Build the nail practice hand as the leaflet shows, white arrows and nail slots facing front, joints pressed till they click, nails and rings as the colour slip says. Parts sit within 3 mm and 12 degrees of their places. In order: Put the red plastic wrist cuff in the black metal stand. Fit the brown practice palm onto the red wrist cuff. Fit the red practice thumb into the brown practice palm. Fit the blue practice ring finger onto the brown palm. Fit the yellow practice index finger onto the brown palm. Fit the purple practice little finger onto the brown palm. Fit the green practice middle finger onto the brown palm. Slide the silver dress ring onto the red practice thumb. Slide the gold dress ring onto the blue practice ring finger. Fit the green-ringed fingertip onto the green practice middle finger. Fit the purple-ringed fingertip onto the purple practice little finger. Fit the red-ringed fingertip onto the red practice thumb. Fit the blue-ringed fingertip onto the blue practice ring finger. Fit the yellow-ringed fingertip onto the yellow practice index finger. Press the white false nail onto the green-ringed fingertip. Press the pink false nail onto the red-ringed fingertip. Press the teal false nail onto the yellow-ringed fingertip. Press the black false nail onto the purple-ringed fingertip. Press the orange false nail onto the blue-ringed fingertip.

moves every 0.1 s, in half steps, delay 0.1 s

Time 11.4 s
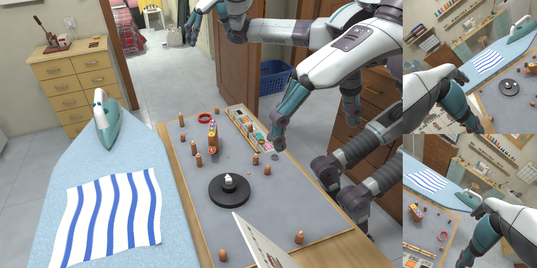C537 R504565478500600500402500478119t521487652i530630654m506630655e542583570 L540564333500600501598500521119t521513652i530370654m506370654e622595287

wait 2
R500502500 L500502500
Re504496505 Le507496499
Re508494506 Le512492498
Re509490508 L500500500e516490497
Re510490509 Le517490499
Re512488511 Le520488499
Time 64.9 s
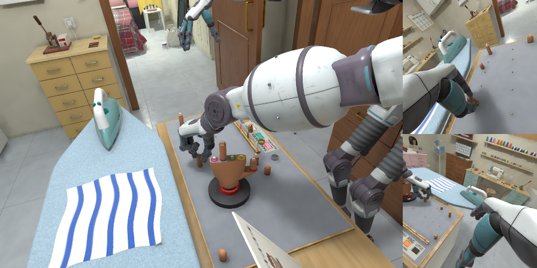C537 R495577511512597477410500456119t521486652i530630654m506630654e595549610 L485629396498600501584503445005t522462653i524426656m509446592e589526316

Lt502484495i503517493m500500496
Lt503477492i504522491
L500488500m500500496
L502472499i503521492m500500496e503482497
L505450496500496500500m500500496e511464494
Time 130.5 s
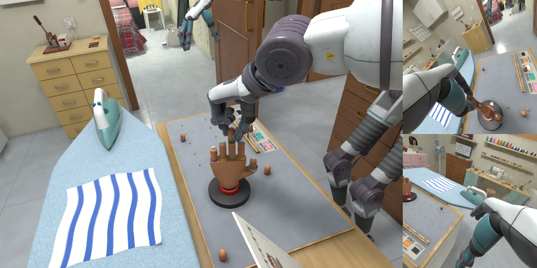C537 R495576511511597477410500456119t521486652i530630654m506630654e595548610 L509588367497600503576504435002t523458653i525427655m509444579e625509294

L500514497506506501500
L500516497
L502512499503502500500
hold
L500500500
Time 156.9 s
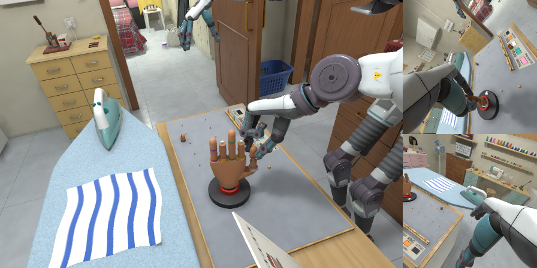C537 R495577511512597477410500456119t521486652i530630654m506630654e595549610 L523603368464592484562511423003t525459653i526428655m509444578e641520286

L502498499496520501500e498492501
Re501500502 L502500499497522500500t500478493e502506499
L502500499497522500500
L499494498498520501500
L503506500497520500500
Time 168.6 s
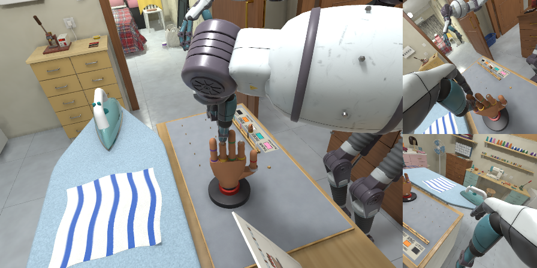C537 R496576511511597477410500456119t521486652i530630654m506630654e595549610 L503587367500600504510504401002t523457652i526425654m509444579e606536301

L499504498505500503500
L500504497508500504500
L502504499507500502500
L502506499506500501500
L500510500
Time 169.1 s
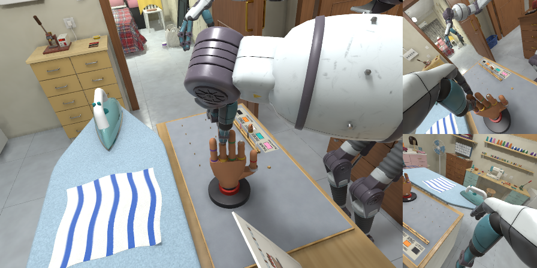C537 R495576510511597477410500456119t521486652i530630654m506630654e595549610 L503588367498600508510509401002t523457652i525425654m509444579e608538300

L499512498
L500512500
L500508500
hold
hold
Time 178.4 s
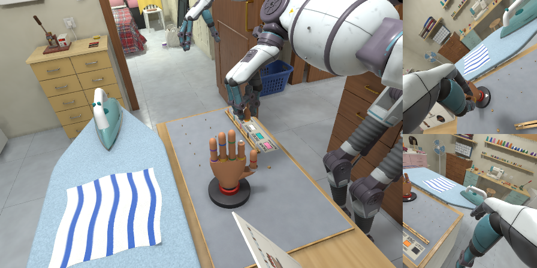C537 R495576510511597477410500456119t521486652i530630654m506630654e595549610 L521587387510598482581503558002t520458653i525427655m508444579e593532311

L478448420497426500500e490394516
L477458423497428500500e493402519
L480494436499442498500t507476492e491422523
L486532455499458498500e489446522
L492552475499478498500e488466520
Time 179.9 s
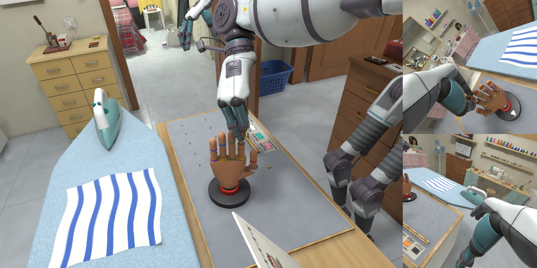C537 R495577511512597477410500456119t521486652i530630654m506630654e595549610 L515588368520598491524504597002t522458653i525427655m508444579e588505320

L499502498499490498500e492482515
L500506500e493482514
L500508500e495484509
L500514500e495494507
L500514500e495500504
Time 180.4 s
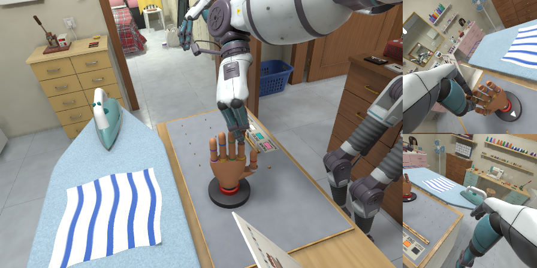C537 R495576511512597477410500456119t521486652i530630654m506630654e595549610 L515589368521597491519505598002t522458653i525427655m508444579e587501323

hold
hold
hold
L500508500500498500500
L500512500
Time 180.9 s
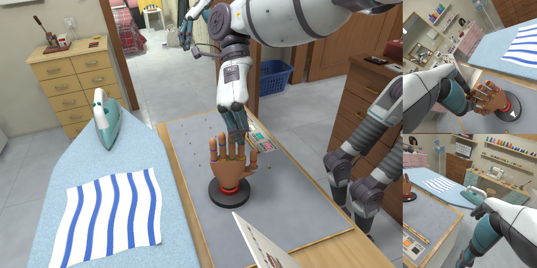C537 R495576511511597477410500456119t521486652i530630654m506630654e595549610 L514590367521597491518505598002t522458653i525427655m508444579e587502324

L501516502
L501518502501500502500
hold
L500508500
L500502500
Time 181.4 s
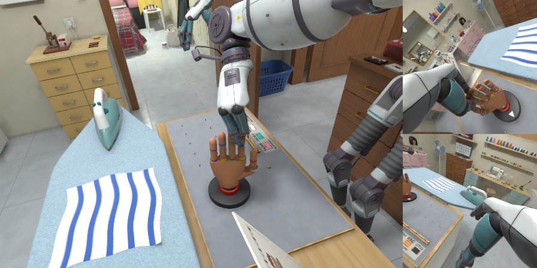C537 R496577511511597477410500456119t521486652i530630654m506630654e595549610 L514592367520598492518505598002t522458653i524426655m508444579e586503323

L500496500
L500496500
L501496502t504482494i502518494
Lt501494498i500506498
Lt500501500i501500500
Li501500500
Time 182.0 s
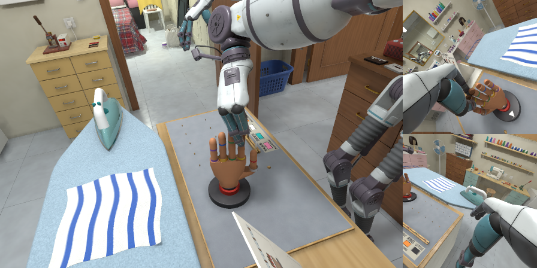C537 R495576510512597477410500456119t521486652i530630654m506630654e595549610 L515592367520598492518505598003t523459653i524425655m508444579e587502323

Li501500500
L500498500t500501500i500500499
Lt500503500i500498499
Lt499507500i498494499m500501504
Lt499509500i497490499m500500507
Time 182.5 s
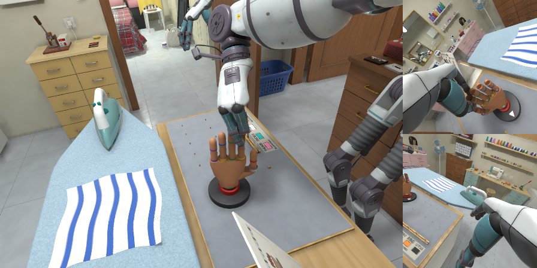C537 R495576511511597477410500456119t521486652i530630654m506630654e595549610 L515591367520598492518505598008t522462653i525423655m508444579e587502323

Li498492500m500500507
Li500496500m500503506
Lt500501500m500502505
Li500501500m500501505
hold
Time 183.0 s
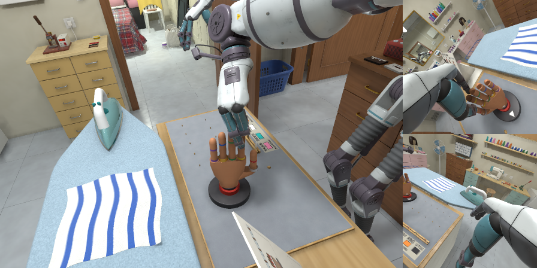C537 R495577511512597477410500456119t521486652i530630654m506630654e595549610 L515591367520598492518505598018t521469653i523414655m509447589e587502323

Lm500499502
Lm500499502
hold
L500496500
L500478500e503486500
L501456504500502500500e507456512
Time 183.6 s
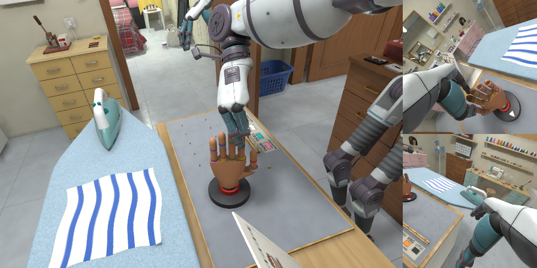C537 R495577510512597477410500456119t521486652i530630654m506630654e595549610 L515590367520598492518505598019t521470653i523414655m509446593e587502323

L508438522499512498500e511432519
L521444545496526498500e509438521
L533476571493542498500e499462521
L542522588490552498500e485484526
L542562588490554498500e472506529
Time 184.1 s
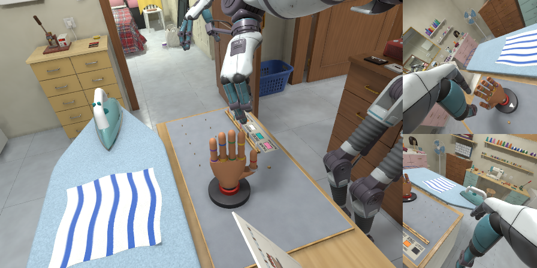C537 R496577511512597477410500456119t521486652i530630654m506630654e595549610 L521582380518597482543509590019t521469653i523414655m509446593e587490329

L535576580492550499500e467514530
L534586573494546499500e463526531
L536592569496542501500e459542532
L534590566497542503500e459556526
L534592566496540501500
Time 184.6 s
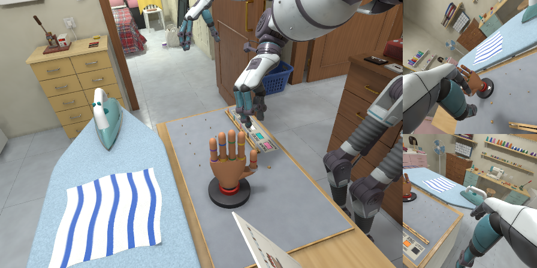C537 R495576511512597477410500456119t521486652i530630654m506630654e595549610 L530603398508595470576514564019t521469653i523414655m509446593e578497337

L531592563495538504500
L527588558495536504500
L521576537498524501500e470544530
L510558515500510500500e481532518
L501532502
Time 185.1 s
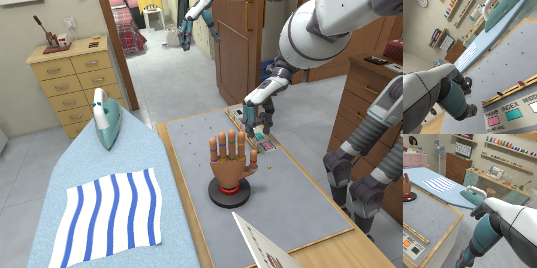C537 R495577511512597477410500456119t521486652i530630654m506630654e595549610 L535623409498594465589517543019t521469653i523414655m509446593e569510346

hold
L499500498501500502500
L500498500
hold
hold
hold
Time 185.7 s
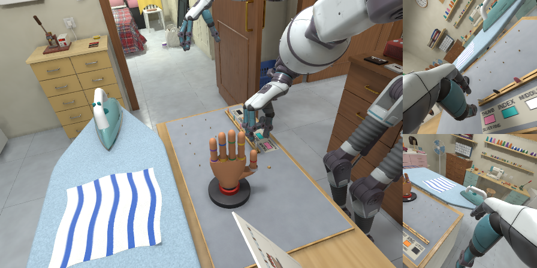C537 R495577511512597477410500456119t521486652i530630654m506630654e595549610 L535625409498594466589517543019t521469653i523414655m509446593e568511346

L494512502
L490526503
L491534502
L496532501t500498500i500501500
L498520501t500495500i500505500e494510508
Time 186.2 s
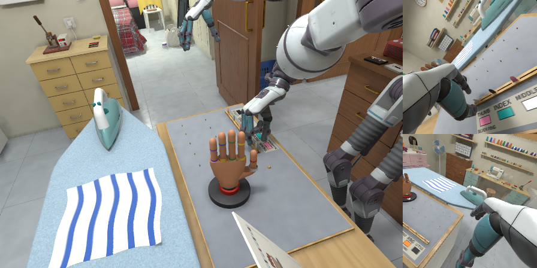C537 R495577511512597477410500456119t521486652i530630654m506630654e595549610 L534630410498594466589517543018t521469653i523415655m509446593e567516347

Lt500495500
Lt500495500i501505500
Lt500496500i501505500
Lt500496500i501505500
Lt500496500i500505500
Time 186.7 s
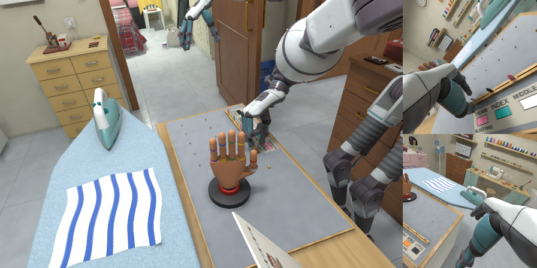C537 R495576511511597477410500456119t521486652i530630654m506630654e595549610 L534631410498594466589518543007t522462653i524422655m509446593e566516348

Lt500496500i500505500
Lt499496500i500505500
Lt500496500i501505500
Lt500495500i501505500
Lt500495500i501505500
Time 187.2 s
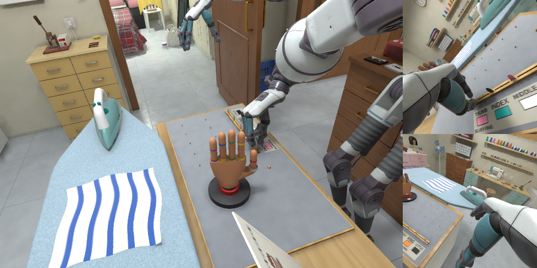C537 R495577511512597477410500456119t521486652i530630654m506630654e595549610 L534631410498594466589517543000t522456653i525430655m509446593e566516348

Lt500495500i501505500
Lt500495500i500504500
L500498500t500499499i500502499
L500486500t501495498i501506498m500500498
L499470498500498500500t501491496i502510495m500501496
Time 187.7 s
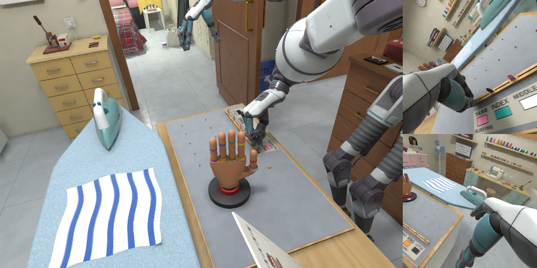C537 R495577511512597477410500456119t521486652i530630654m506630654e595549610 L534631410498594466589517543000t521454654i525436655m509446593e567515348

L495448494500494500500t501486495i501508496e512466493
L491432486500488500500t501485495i501509496m500500496e517456489
L480420470500472500500t502487497i502512497m500500496e522456479
L469418450500454500500t502489497i502513496m500500496e524464472
L459414438500444500500m500500496e523462478
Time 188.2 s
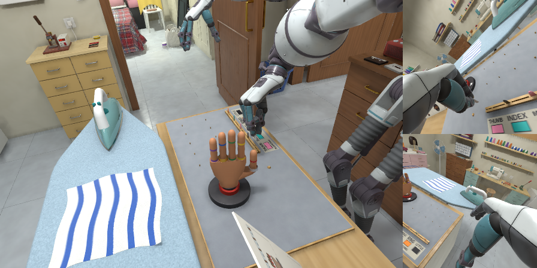C537 R496576511511597477410500456119t521486652i530630654m506630654e595549610 L530613404504594467579518559000t521450653i525434655m509446586e571505343

L459418435499442498500
L458414436499442498500m500500496e516466492
Re500498500 L460416437499442498500e516444507
L459416435497442500500m500499497e515422524
L459414435497442500500e513426528
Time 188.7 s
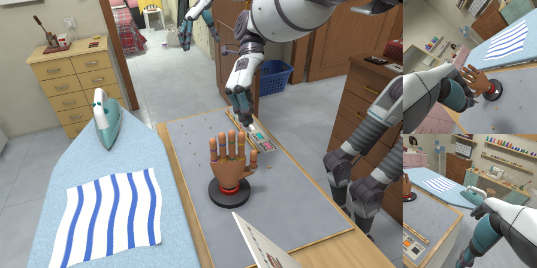C537 R495576510511597477410500456119t521486652i530630654m506630654e595549610 L520592388520594473540517590000t521451653i525435655m509446581e576493342

L459414435499440498500e513448518
L458416434499440498500m500499499e509450526
L458428431499440498500e503464526
L460434437498444501500
L474478456497462500500
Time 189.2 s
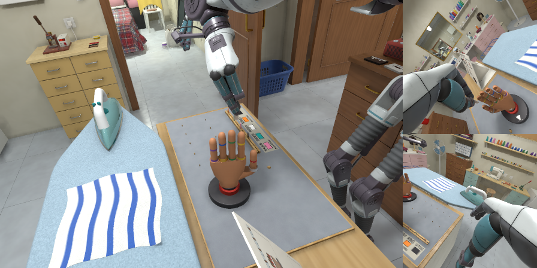C537 R495576511511597477410500456119t521486652i530630654m506630654e595549610 L510572372530594487490517598000t521451653i525435655m509444579e579483346

L488518479497482500500
L496528495
L499512498
hold
hold
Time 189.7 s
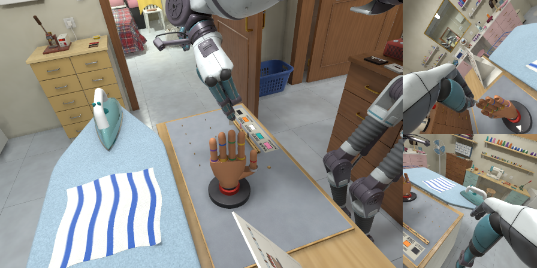C537 R495577511512597477410500456119t521486652i530630654m506630654e595549610 L509575369532594488482518597000t521451653i525435655m509444579e577486347

hold
hold
L499502498497500500500
L499506498
L499514498497500500500
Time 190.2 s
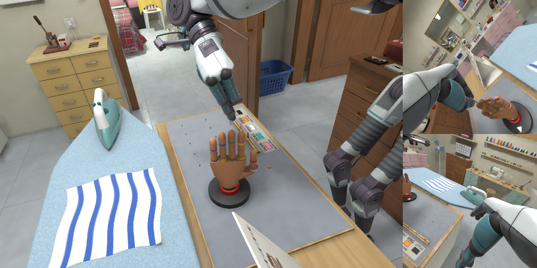C537 R495577511512597477410500456119t521486652i530630654m506630654e595549610 L509575369532594487482519596000t521451653i525435655m509444579e576486347

L499522498
L499522498
L499518496
L500514497t503488497
L500514497
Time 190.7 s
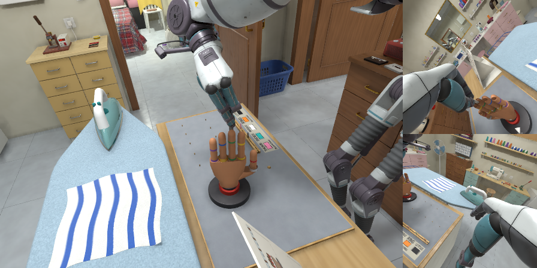C537 R495577510512597477410500456119t521486652i530630654m506630654e595549610 L508580368532594487482520596000t521451653i525435655m509444579e575489347

L500512500
L500510500
L500506500
L500504500
hold
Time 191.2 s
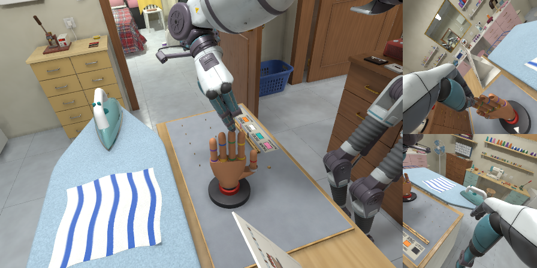C537 R495577511512597477410500456119t521486652i530630654m506630654e595549610 L508582368532594487482520596000t521450653i525435655m509444579e575490347

hold
hold
hold
Lt502494498i501506498
Lt500501500i500501500
Li500499500
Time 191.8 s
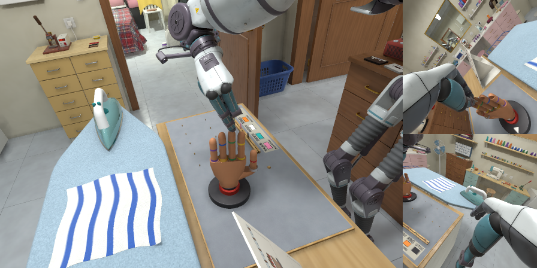C537 R495577511512597477410500456119t521486652i530630654m506630654e595549610 L508582368532594487482520596000t521451653i525433656m509444579e575490347

Lt500501500
hold
Lt501500500i500497500
Lt501503499i499491499m500500501
Lt501507499i497481500m500501506
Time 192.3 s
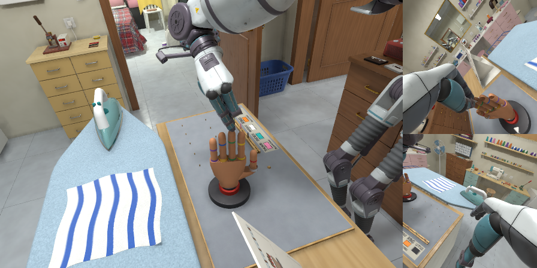C537 R495577511512597477410500456119t521486652i530630654m506630654e595549610 L508582368532594487482520596000t521455654i525434656m509444579e575490347

Lt501510499i498482498m500500507
Lt500506500i499492500m500500506
Li500501500m500499505
Lm500500503
Lm500500503
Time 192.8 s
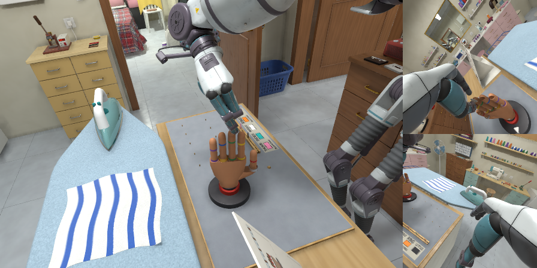C537 R495577511512597477410500456119t521486652i530630654m506630654e595549610 L508582368532594487482520596009t521463653i523421655m509445588e575490347

Li500501500m500500503
L500488500e503490503
L500468500m500500502e508478504
L504456517500508500500m500501502e509470508
L512466549500524500500e510466512
L520490580500540500500e504470520
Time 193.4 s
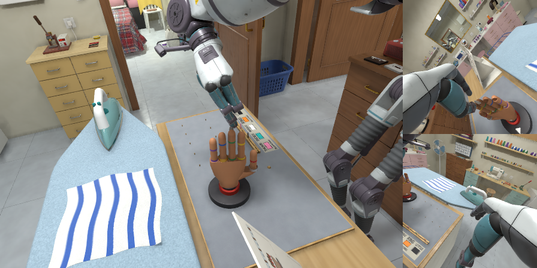C537 R495577510512597477410500456119t521486652i530630654m506630654e595549610 L509576370531594486486520597009t521463653i523421655m509445592e576485348

L523522593500548500500e493482529
L524548595500548500500t500504500i499496500e484498531
L523562593502546499500t500507500i499493500e480508532
L521564591502546499500e478510534
L522564589502546499500e475516536
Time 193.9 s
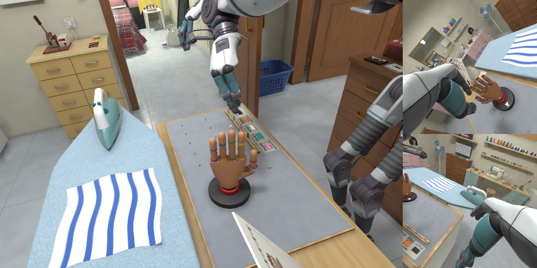C537 R495577511512597477410500456119t521486652i530630654m506630654e595549610 L515585393523594474526520595015t521467653i523417655m509446593e572484357

L523562587503546500500e475518539
L523566587503546500500e475520542
L523566587503546500500e474520547
L523566587502546499500e470546533
L523564587502546499500e468564521
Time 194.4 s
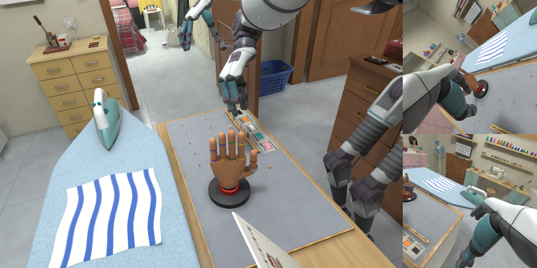C537 R495577511512597477410500456119t521486652i530630654m506630654e595549610 L520601415512594467562519576018t521469653i522415655m509446593e566490368

L523568585502544499500e469558531
Re500498500 L519564583503544500500e473560530
L522568580503542500500e474572522
L517562561503532500500e478566518
L508556532501518502500e485556510
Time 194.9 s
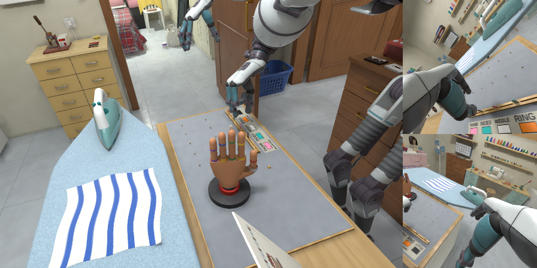C537 R495576511511597477410500456119t521486652i530630654m506630654e595549610 L526618437500594465586518547019t521469653i522415655m509446593e558507375

L502542509e491550495
hold
hold
hold
L500500500
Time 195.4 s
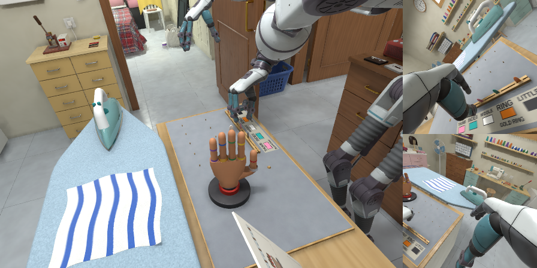C537 R495576510511597477410500456119t521486652i530630654m506630654e595549610 L526625439498594466588518543019t521469653i522415655m509446593e557513375

hold
L497502500
L494512502
L491524505
L493532504
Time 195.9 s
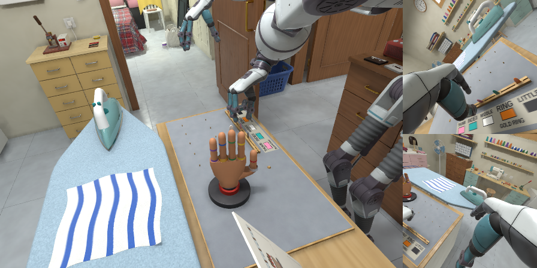C537 R495576510511597477410500456119t521486652i530630654m506630654e595549610 L526626439498594466588518543019t521469653i522415655m509446593e557515376

L496530501t500497500i500501500e496534495
L500520500t500494500i500504500e498530491
hold
Lt500495500i500504500
Lt500496500i500504500
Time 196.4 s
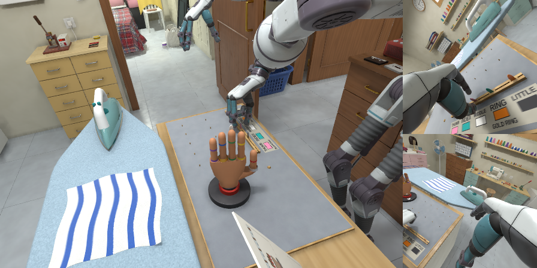C537 R495577510512597477410500456119t521486652i530630654m506630654e595549610 L525632440498594466588518543012t521464653i523418655m509446593e556520375

Lt500496500i500504500
Lt500496500i500505500
Lt500496500i501505500
Lt500496500i501505500
Lt500496500i501505500
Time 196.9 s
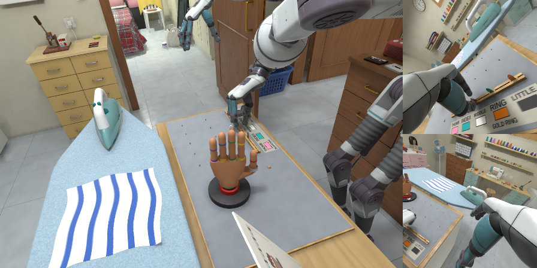C537 R495577511512597477410500456119t521486652i530630654m506630654e595549610 L525631440498594466588518543002t521458653i524425655m509446593e556520375

Lt500496500i500505500
Lt500496500i500505500
Lt500496500i501505500
Lt500496500i501505500
L500498500
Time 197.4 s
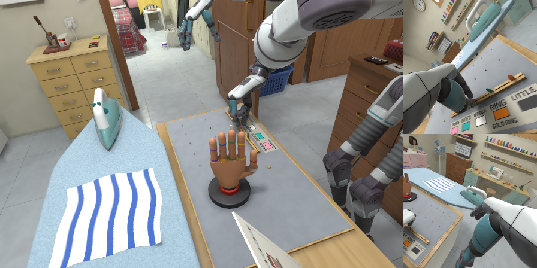C537 R495577511512597477410500456119t521486652i530630654m506630654e595549610 L525631440498594466588518543000t522452653i525432655m509446593e556520375

L500486500t500496498i500504498m500500499
L500470497t501492497i501508497m500500496
L500450490500496500500t501489496i502511496
L499440477500488500500m500500496e512462477
L498436450500474500500m500500496e517460465
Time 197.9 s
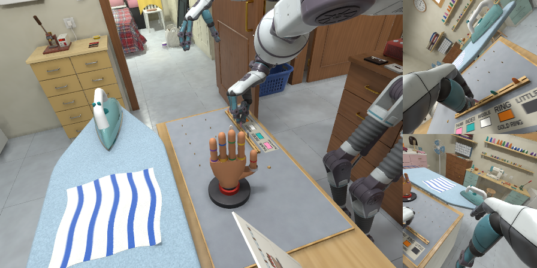C537 R495577511512597477410500456119t521486652i530630654m506630654e595549610 L525624439498594466588518545000t522451653i525434655m509446589e558515372

L496440426500460500500t501489496m500500496e522466448
L494444409500450497500m500500496e524478438
L495448403500448497500m500500496e525478443
L494448401499448498500e528446461
Re500498500 L494446401497448500500m500500496e532412482
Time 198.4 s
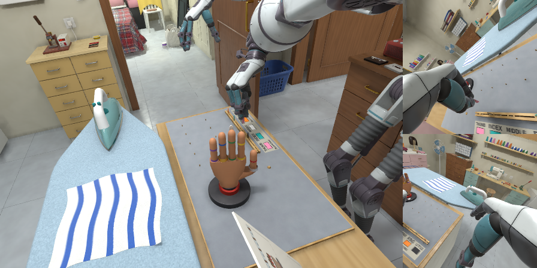C537 R495577510512597477410500456119t521486652i530630654m506630654e595549610 L524609418511594468565517574000t521450652i525434655m509446583e564506358

L496444404499448498500e531424474
L498444403499448498500e534458459
L497446399499448498500t502490497m500499498e535476448
L495450397499448498500e536456465
L494446399499448498500e537452469
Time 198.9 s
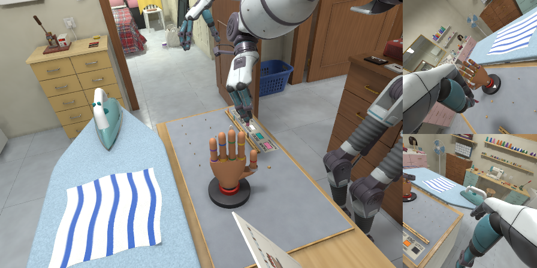C537 R496577511512597477410500456119t521486652i530630654m506630654e595549610 L524596394524594476526517595000t521450653i525434655m509445579e573492348

L494448401499448498500e535470463
L497470406499450498500e528498456
L497490414497454500500
L497518443497470500500
L498536476
